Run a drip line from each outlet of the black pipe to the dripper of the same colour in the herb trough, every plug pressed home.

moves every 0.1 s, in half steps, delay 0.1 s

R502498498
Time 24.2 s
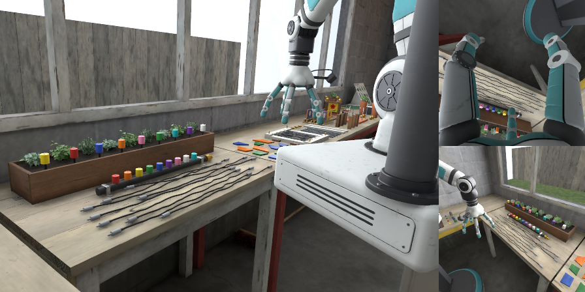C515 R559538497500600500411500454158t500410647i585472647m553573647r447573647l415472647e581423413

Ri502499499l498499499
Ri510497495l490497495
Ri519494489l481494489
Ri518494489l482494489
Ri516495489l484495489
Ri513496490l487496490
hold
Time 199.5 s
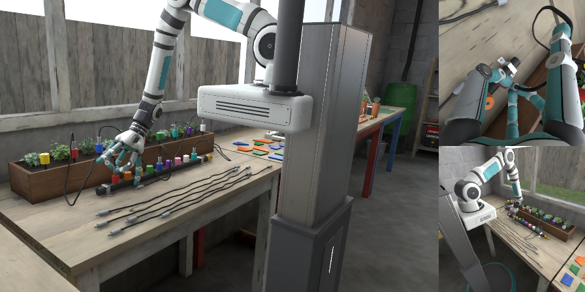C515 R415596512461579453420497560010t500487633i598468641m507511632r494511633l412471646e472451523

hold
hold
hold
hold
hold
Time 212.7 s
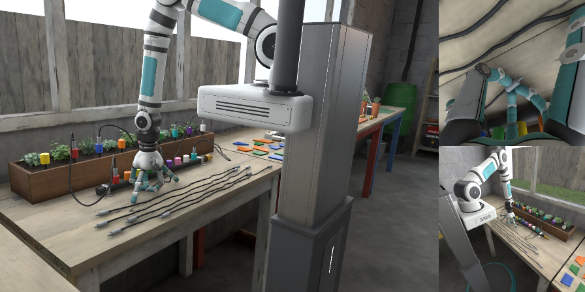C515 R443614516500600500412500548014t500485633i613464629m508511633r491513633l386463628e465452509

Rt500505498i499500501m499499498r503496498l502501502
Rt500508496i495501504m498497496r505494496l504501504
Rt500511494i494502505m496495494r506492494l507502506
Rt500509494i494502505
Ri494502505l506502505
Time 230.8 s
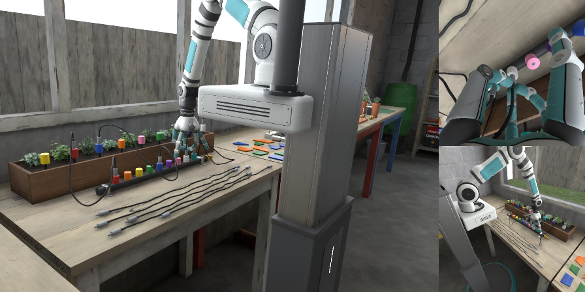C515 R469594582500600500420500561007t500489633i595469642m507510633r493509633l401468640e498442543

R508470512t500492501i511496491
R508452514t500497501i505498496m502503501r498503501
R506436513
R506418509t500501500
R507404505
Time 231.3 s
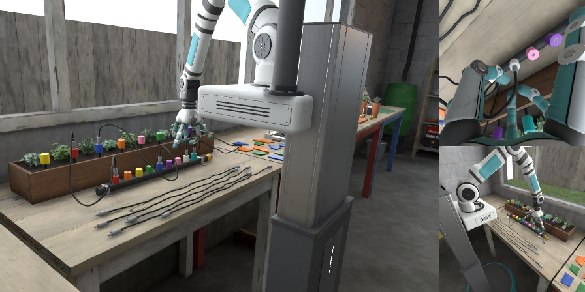C515 R470585585500600500421500561022t500481633i613463629m511515633r489515633l387464630e501436540

R516400493
R531408473
R552436450
R568468437
R584490450
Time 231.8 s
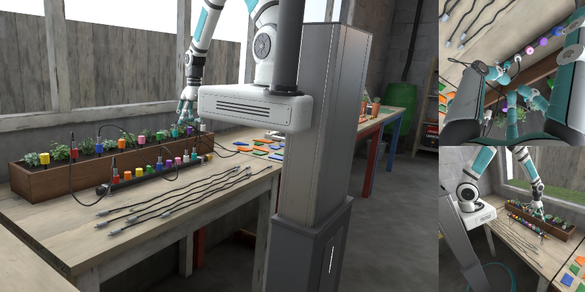C515 R477562580499600500420499561021t500481632i613463629m511515633r489515633l387464629e511419527

R596500477500498500500
R601506512
R599508538
R594508556
R591506561
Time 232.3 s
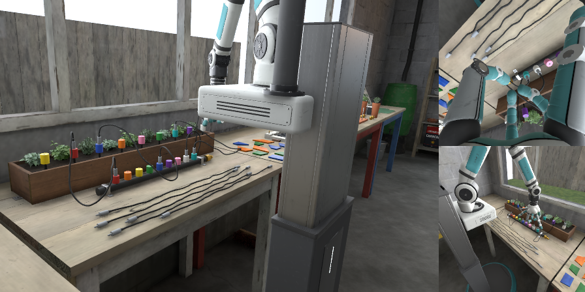C515 R501562578499600500420499560021t500481632i613463629m511515633r489515633l387464629e523414526

R588508563500500498500
R587514560
R579532555500498498500
R570552549
R549576533
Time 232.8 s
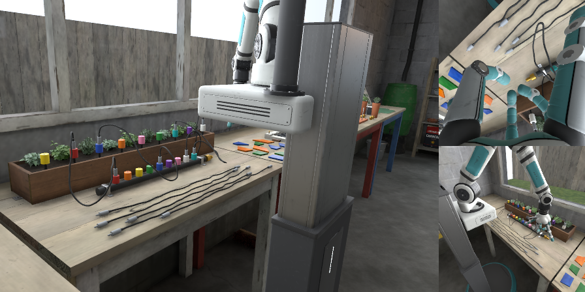C515 R524566594499600499420500559021t500481632i613463629m511515633r489515633l387464629e533420537

R526592515
R508596499
R499590494
R495578493
R496564491
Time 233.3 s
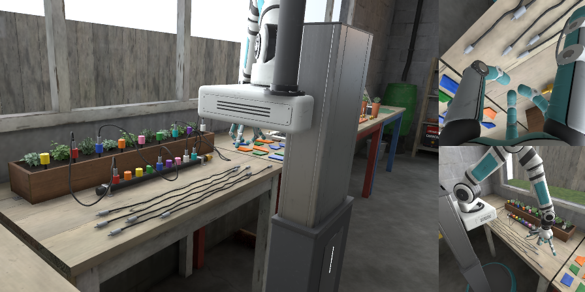C515 R531589599500600499419500559021t500481632i613463629m511515633r489515633l387464629e535436553

R497546493
R499532494
R500516498
R500504498
hold
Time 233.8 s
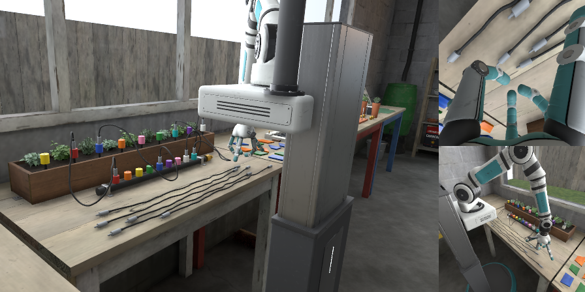C515 R530601598500600500419500559021t500481632i613463629m511515633r489515633l387464629e534445558

hold
hold
hold
R499496496
hold
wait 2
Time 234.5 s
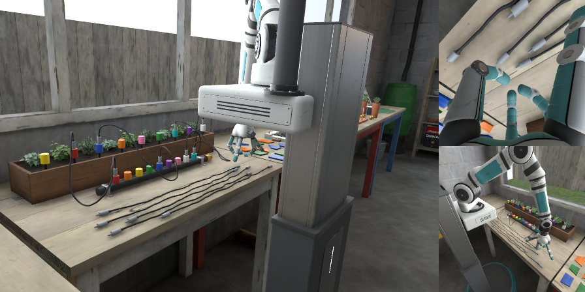C515 R530601597500600500419500559021t500481632i613463629m511515633r489515633l387464629e534444558

R496508491500502500500
R489516482500504500500
R482524474500506500500
R481526472500506500500
R483528472500506500500
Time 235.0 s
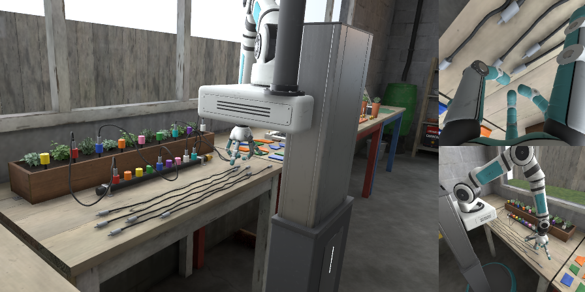C515 R527605594500600499421500562021t500481632i613463629m511515633r489515633l387464629e532446559

R486528477502506500500
R493526484502506500500
R498522489
R499516496
R498512498
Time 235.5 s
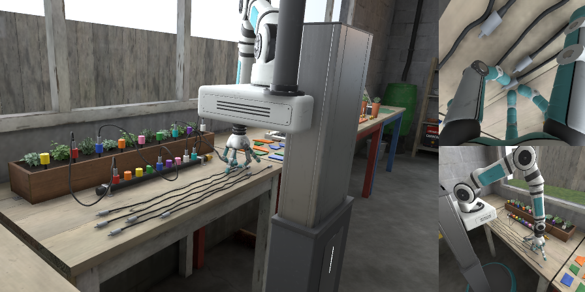C515 R524612590500600500424500565021t500481632i613463629m511515633r489515633l387464629e529451561

R500506498
hold
hold
hold
hold
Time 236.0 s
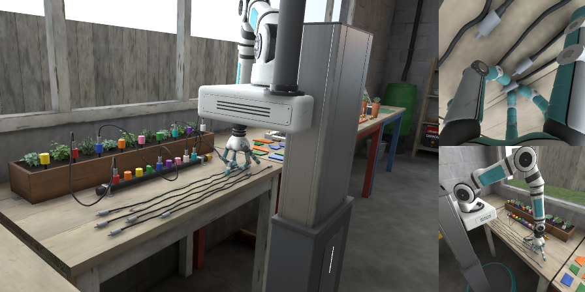C515 R524614590500600500424500565021t500481632i613463629m511515633r489515633l387464629e528453562

hold
Rt500503500m498497500r502497500
R500500498t500505500m497496500r503496500
Rm497495500r503496500
Rt500505500m497495500r503496500
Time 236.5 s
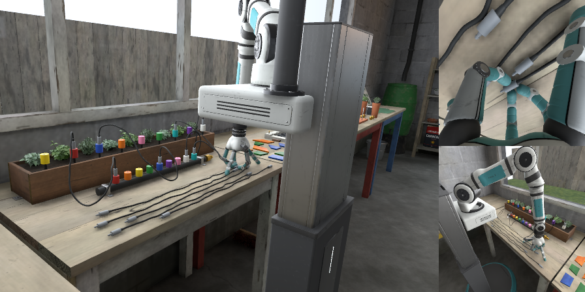C515 R524614590500600500424500565015t500485633i613463629m509513633r491513633l387464629e528453562

Rt500499500m498498500r502498500
Rt500504497i499501501m498497497r502497497l501500501
Rt500508495i496502504m496494495r504494495l504501503
Rt500511493i494502505m495492493r506492493l507502506
Rr505493494
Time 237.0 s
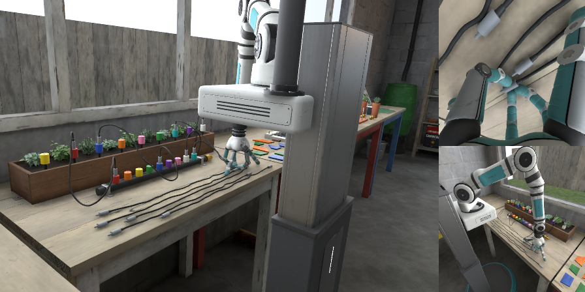C515 R524614590500600500424500565010t500487632i612464630m507511633r492511632l390464632e528453562

Ri494502505l506502505
Ri494502505l506502505
Ri494502505l506502505
R502490500
R502474502i494502505l506502505
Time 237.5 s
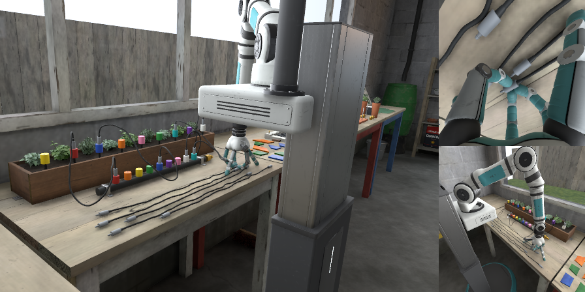C515 R524613590500600500424500565010t500487632i610465632m507511632r493511632l394466636e528453562

R508458514i494502505
R517444530i494502504
R516430546i494502504
R506420556i493502504l501500501
R492412557500498500500i493502504
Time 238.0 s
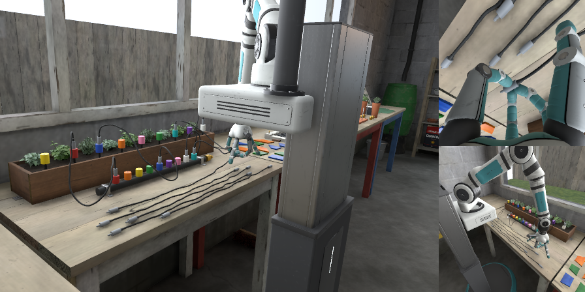C515 R527600598500600500424500565010t500487632i600468639m507511632r493511632l400468640e531445558

R476408555i493502504
R463408548500498500500i493502504
R455410547i494502503
R445416543500498500500
R434424539
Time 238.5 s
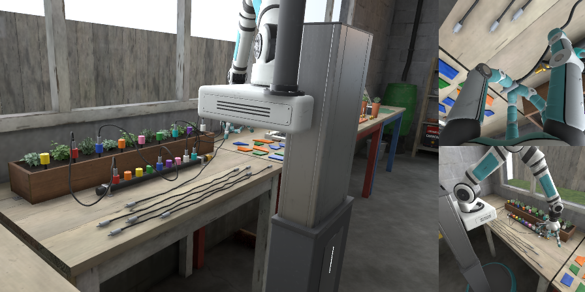C515 R518576612500600500423500564009t500487632i591470644m507510632r493511632l402468641e529434550

R422434537
R413446533500498500500
R407456532
R403464531500498502500
R403474533500498502500
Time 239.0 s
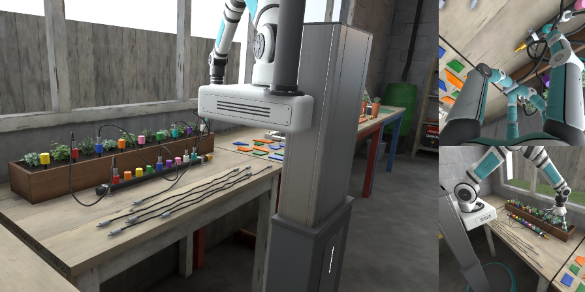C515 R495561622500600500422500562009t500487632i589471645m507510632r493511632l402468641e521432547

R403486539
R418510540500498500500
R441546532
R466568518
R486568508502498502500
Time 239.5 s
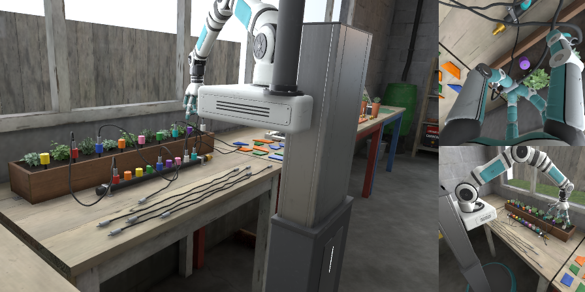C515 R474565631501600499421501561009t500487632i589471645m507510632r493511632l402468641e510445552

R498556502
R502542500
R502526498
R500510498
hold
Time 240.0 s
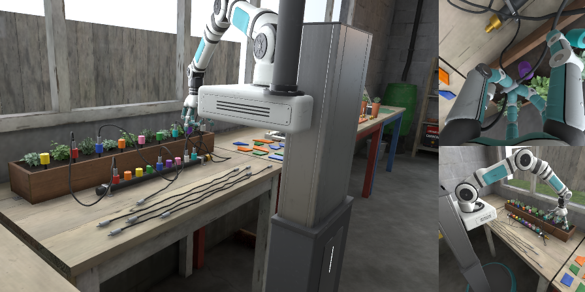C515 R473577632500600500420500560009t500487632i589471645m507510632r493511632l402468641e507455556

hold
R502498498
hold
hold
R502498498
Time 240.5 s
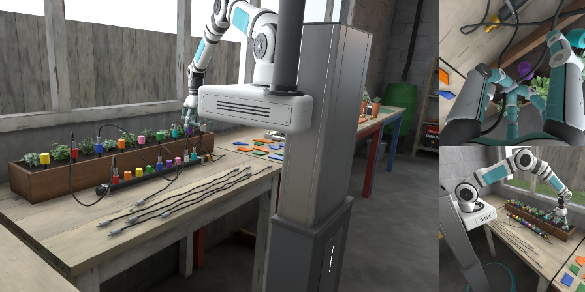C515 R473577632500600500420500560009t500487632i589471645m507510632r493511632l402468641e507455556

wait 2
R502506498500502500500
R502514498t500508495m496494495r503494496
R500518498t500507495
R499518496m496494496
R499518494
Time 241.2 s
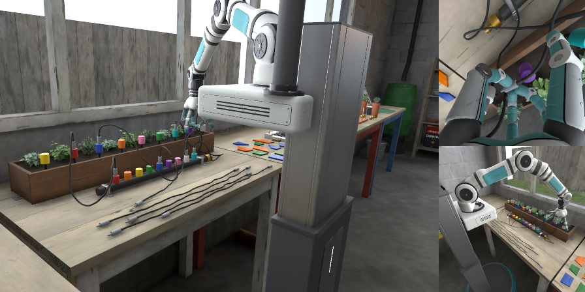C515 R473579632500600500421500561009t500487632i589471645m507510632r493511632l402468641e507456557

R497516493m497495497r503494496
R495512493t500506496
R495508495
R496496497r502494496
R500484500500502500500
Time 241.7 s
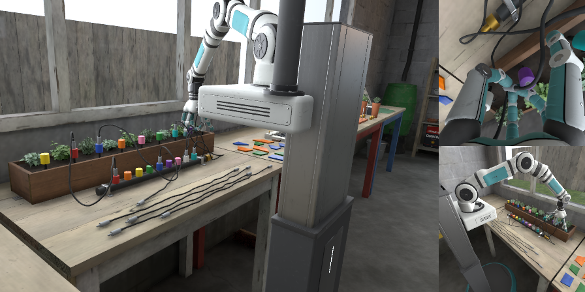C515 R472583631500600500421500561009t500487632i589471645m506510632r494511633l402468641e506458558

R504472501495506507500
R508466503487512516500t500504497m498497497r502496497
R509460504482516521500
R506458499479516525500t500505497
R501460494479516527500
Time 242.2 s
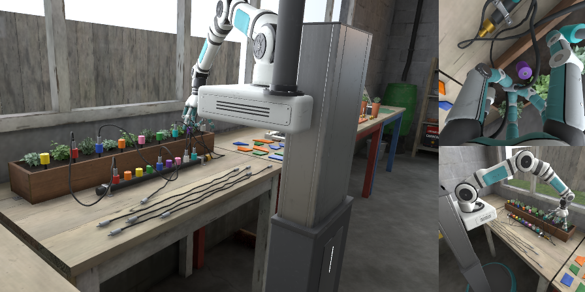C515 R473576632490599492426498567010t500487632i589471645m507510632r493511633l402468641e510456558

R496464489479518527500m498496497r502495497
R489476484479518525500t500506496r502495496
R485486481479518525500
R483496481479516527500m497495496r503494496
R487500483479516527500
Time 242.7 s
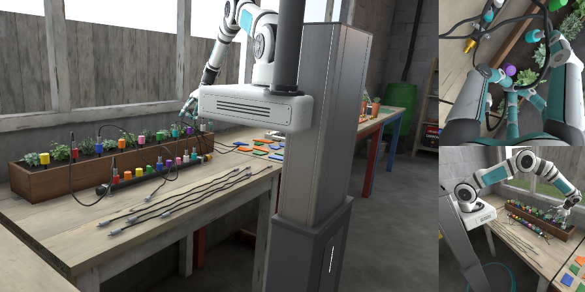C515 R470569628465591477438496579009t500487632i589471645m507510632r493511632l402468641e517456561

R488502486479518525500
R490502488481518525500t500504497m498497497r501496497
R492502488484514521500
R494500491487510518500
R497498493492506511500
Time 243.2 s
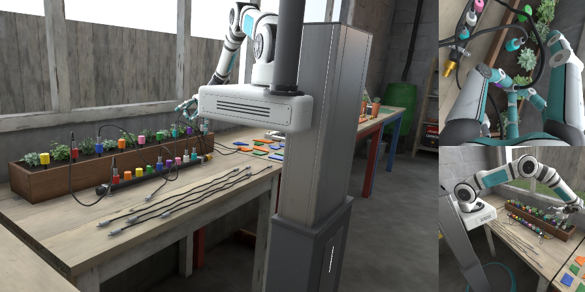C515 R466569625442576469452499588010t500487632i589471645m507510632r493511632l402468641e521462564

hold
hold
hold
hold
hold
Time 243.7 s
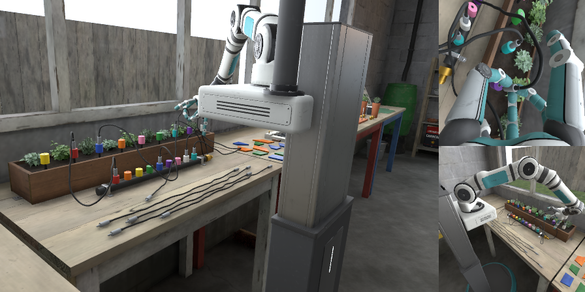C515 R465569625438572468454500589010t500487632i589471645m507510632r493511632l402468641e522463565

R499498496
hold
hold
hold
hold
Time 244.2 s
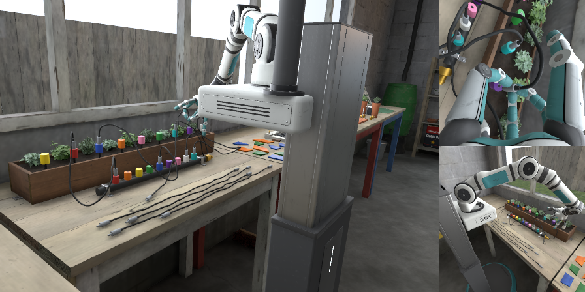C515 R465569624438572468454500589010t500487632i589471645m507510632r493511632l402468641e522463565

hold
hold
hold
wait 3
R501508496498500498500
R499516494497500495500
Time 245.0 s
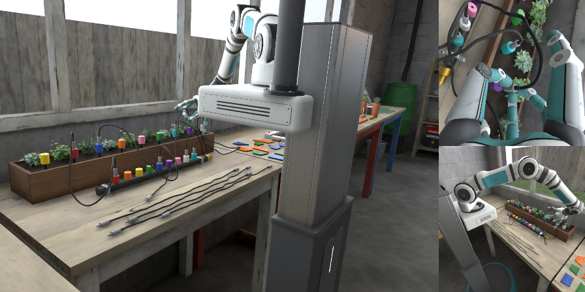C515 R465569624438572468454500589010t500487632i589471645m507510632r493511632l402468641e522463565

R499518494t500505497r502495497
R501512496
R502508498m498496497
R502506498t500506497
R504504499500502500500t500506496m497495496r503494496
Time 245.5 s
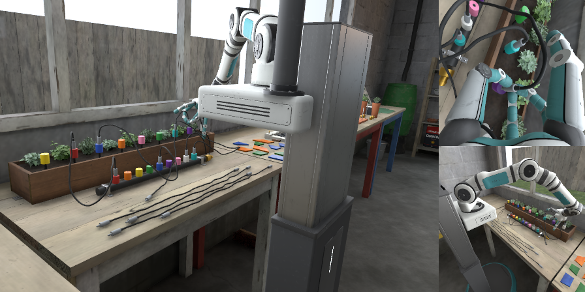C515 R465573624440573467454502589010t500487632i589471645m507510632r493511632l402468641e521465565

R506502499500502498500t500507496
R508500501501500496500
R508500501
hold
R506500499500500500500
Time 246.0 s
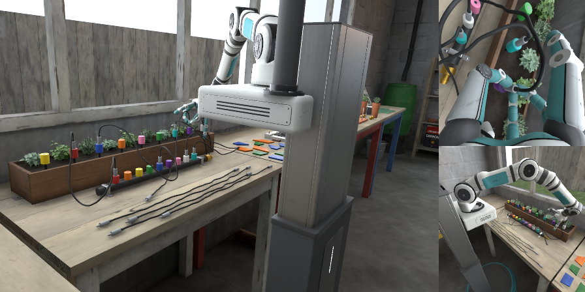C515 R466574624442575468454502589009t500488632i589471645m507510632r494512633l402468641e521465565

hold
hold
hold
hold
hold
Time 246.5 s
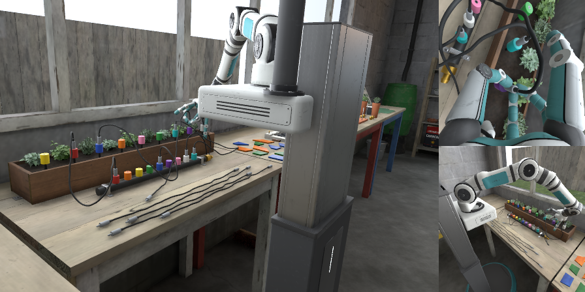C515 R466573624442575469454502589009t500488632i589471645m507510632r494512633l402468641e521465565

R502504498t500507495m496494496r503492495
R502508498t500508494m495493495r503491494
R502510498
R503510496
hold
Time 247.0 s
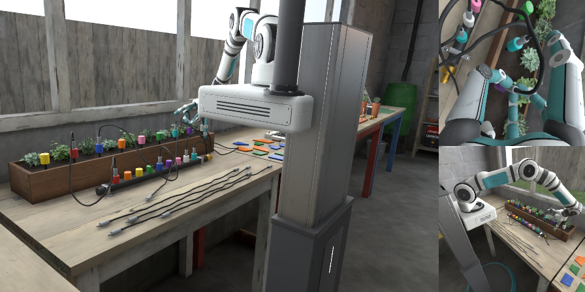C515 R466574624442575469454502589009t500488631i589471645m507510632r495512633l402468641e521465565

hold
hold
R502502498508492491500t500506496i502499499m495495495r502492495l497499498
R500498498516484481500t500502498i511496494m498498497r500496497l493498494
R499494496519480475500t500497501i515495491m501502500r497500499l488496490
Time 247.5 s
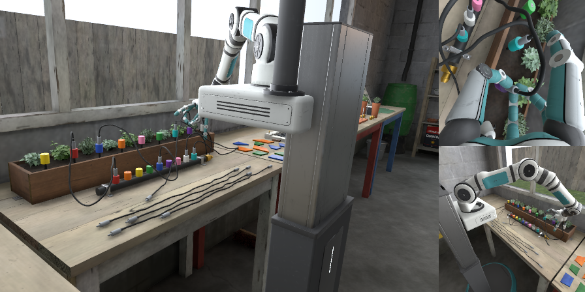C515 R466575624445577470453501588008t500488631i589471645m507509632r495512633l402468641e520464565

R501490496521480475500t500496502i518494489m502504501r496501500l490497492
R502486498523480476500t500496501i515495489m502504501r496501500l491497492
R502484498523480476500t500497501m501502501
R502484498521482475500t500499500i506498495m501501500
R503488496521482475500l496499497
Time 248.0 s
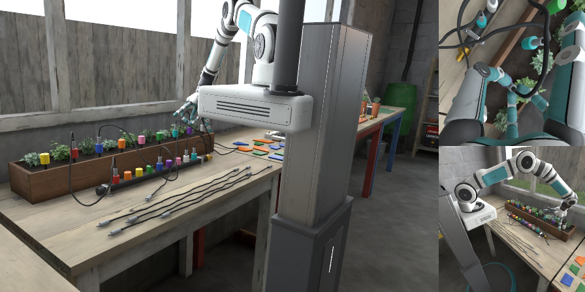C515 R467573625468592478437497578016t500484633i610464631m509513633r491513633l394465635e514456560

R500488498523480474500
R500488498523480474500
R503486496521482475500r501500500l496499497
R503486496520482477500l496499496
R502492498513488484500l496499496
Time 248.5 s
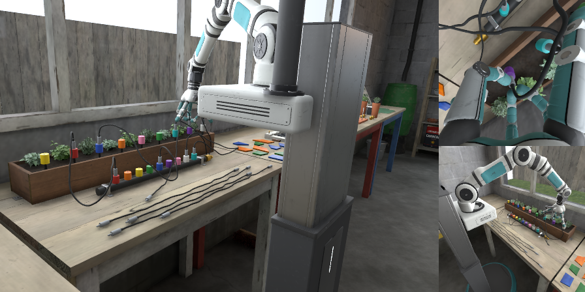C515 R468570625493600494424498565017t500483633i612463630m509513633r490513633l391465633e508448553

R500496498l497499497
hold
hold
Rt500502500m499499500r501498500
R501500496t500505500m497496500r503496500
